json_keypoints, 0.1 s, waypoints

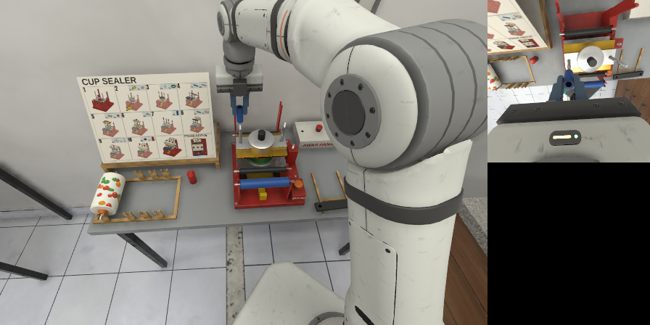R 369 491 325, 0 1 -100, 64 -77 0, 19. Base. Head 36 53. Camera -17 194 736, 48 35 -80, 59 -81 0
{"arm": {"points": [369.2, 490.4, 444.6, 357.0, 506.1, 324.7, 381.9, 476.4, 324.6]}, "base": [0.0, 0.0, 0.000], "head": [0.633, 0.933]}

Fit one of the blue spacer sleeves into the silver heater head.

{"arm": {"points": [369.9, 489.1, 435.4, 361.0, 501.5, 315.5, 379.2, 479.5, 315.3]}, "base": [-0.3, 0.0, 0.001], "head": [0.626, 0.932]}
